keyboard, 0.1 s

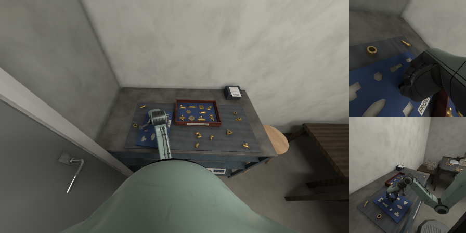R -137 680 452, -1 100 3, -32 -3 95, 16, tips 20 38 148, 30 72 150, 8 73 149, -13 50 71. Base. Camera 1544, 0 80 60, 100 0 0

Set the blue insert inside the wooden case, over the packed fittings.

> r10 s1 x15 thumb 0 3 -1 index 0 -2 -1 middle -1 -2 -1
